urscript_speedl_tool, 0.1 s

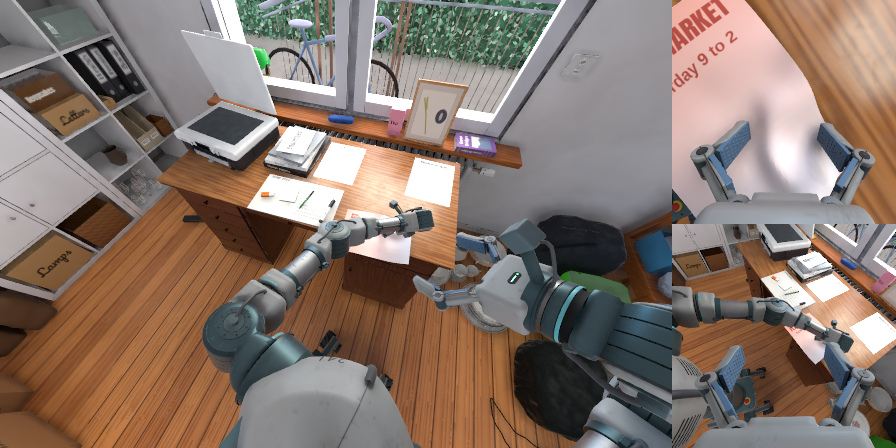R 165 333 158, -48 58 67, 76 -12 64, 96. L 230 809 529, -28 87 41, 83 0 55, 94. Base. Camera 813, 0 82 57, 100 0 0

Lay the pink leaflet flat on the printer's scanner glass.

speedl(in_tool([0.000, 0.000, 0.000, 0.00, 0.00, 0.00]), a=5) # right
rq_move(0) # right
speedl(in_tool([0.000, 0.000, 0.000, 0.00, 0.00, 0.00]), a=5) # left
rq_move(4) # left
set_base([0.000, 0.000, 0.00])
